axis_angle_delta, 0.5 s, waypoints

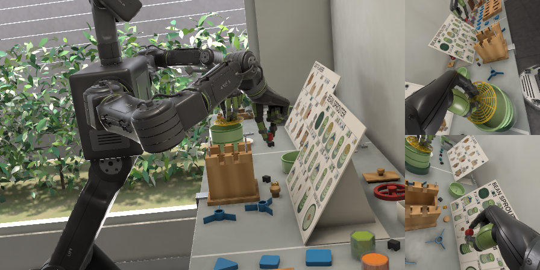R 441 -167 216, 0 0 -100, 64 77 0, 7, tips 15 30 124, 16 59 125, 7 45 62, -10 43 56, -22 42 51. L 325 280 166, -1 -1 -100, -53 85 0, 10, tips 15 -28 124, 24 -53 125, 6 -53 125, -10 -43 56, -22 -42 51. Base. Camera 390 -1485 583, -9 96 -26, 99 6 -13

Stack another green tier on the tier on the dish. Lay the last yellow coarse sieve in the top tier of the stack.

right position: 0.1 0.0 0.0; gripper: 0.0; thumb: 0.1 1.2 -0.4; index: 0.1 -1.0 -0.3; middle: 0.0 0.0 0.0; ring: 0.0 -0.1 0.0; little: 0.1 0.0 0.0
left position: -1.3 1.2 -0.1; rotation: -0.01 -0.02 -1.00 1.8; gripper: 0.0; thumb: 0.1 -1.1 -0.3; index: -0.2 0.6 -0.2; middle: 0.0 0.5 -0.2; ring: 0.0 0.1 0.0; little: 0.0 0.0 0.0
base: 0.0 0.0 0.0
